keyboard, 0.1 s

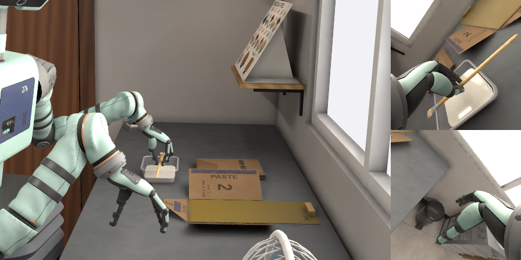R -98 463 1171, 0 100 0, 99 0 -15, 81, tips 13 -10 103, 18 89 104, 3 90 105. L -95 550 1905, 0 100 0, -100 0 -2, 5, tips 12 -31 104, 18 -48 106, 3 -50 105. Base. Camera 606, 1 23 97, 100 -3 0

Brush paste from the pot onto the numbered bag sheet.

L> x5
